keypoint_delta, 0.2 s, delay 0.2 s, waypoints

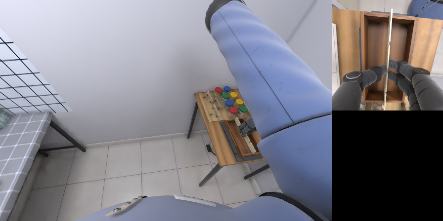R 496 780 429, -6 100 0, -99 -6 -14, 0, tips 0 -11 176, 15 8 177, -15 8 178. Base. Camera 875, 0 79 61, 100 0 0

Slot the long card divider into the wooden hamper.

R500507501501500499501500499t500520490i500485493m500485492 B500501500
